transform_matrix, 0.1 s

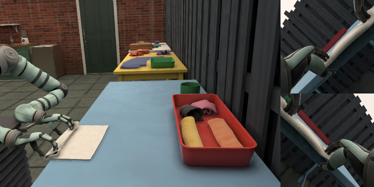R 393 -77 4, 62 -1 -78, 78 0 62, 38, tips 13 14 105, 17 64 105, 4 65 105. L 393 91 3, 62 -1 -79, -79 0 -62, 38, tips 13 -14 104, 18 -64 105, 3 -64 105. Base. Camera 764 -780 425, -5 96 -29, 100 4 -4
right matrix: 0.008 0.785 0.620 0.393 1.000 -0.005 -0.008 -0.077 -0.003 0.620 -0.785 0.004; gripper: 0.038; thumb: 0.013 0.014 0.105; index: 0.017 0.064 0.105; middle: 0.004 0.065 0.105
left matrix: -0.004 -0.787 0.616 0.393 -1.000 0.001 -0.006 0.091 0.004 -0.616 -0.787 0.003; gripper: 0.038; thumb: 0.013 -0.014 0.104; index: 0.018 -0.064 0.105; middle: 0.003 -0.064 0.105
base: 0.000 0.000 0.000

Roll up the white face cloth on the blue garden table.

right matrix: 0.009 0.786 0.618 0.393 1.000 -0.004 -0.008 -0.078 -0.004 0.618 -0.786 0.003; gripper: 0.035; thumb: 0.013 0.015 0.105; index: 0.017 0.060 0.105; middle: 0.003 0.062 0.105
left matrix: -0.004 -0.789 0.615 0.393 -1.000 0.001 -0.006 0.091 0.004 -0.615 -0.789 0.002; gripper: 0.035; thumb: 0.013 -0.015 0.104; index: 0.018 -0.061 0.105; middle: 0.003 -0.061 0.105
